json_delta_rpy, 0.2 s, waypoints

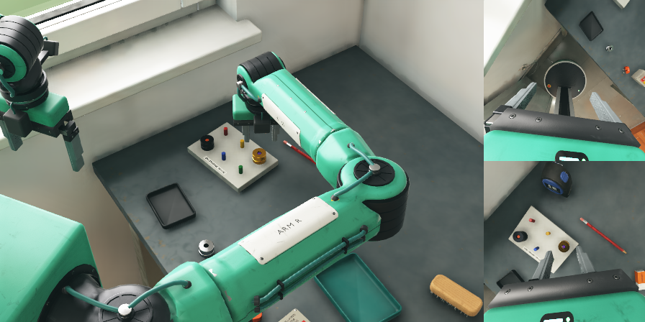R 714 -147 99, 21 10 -97, 42 -91 0, 47. L 340 72 319, 0 0 -100, 0 -100 0, 110. Camera -228 -544 1109, 62 29 -73, 40 -91 -2

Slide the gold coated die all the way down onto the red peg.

{"right": {"position": {"x": 3.9, "y": 7.1, "z": -19.2}, "rotation": {"roll": 0.2, "pitch": -0.7, "yaw": 0.7}}, "left": {"position": {"x": -0.1, "y": -0.3, "z": 0.3}, "rotation": {"roll": 0.0, "pitch": -0.1, "yaw": 0.0}}}
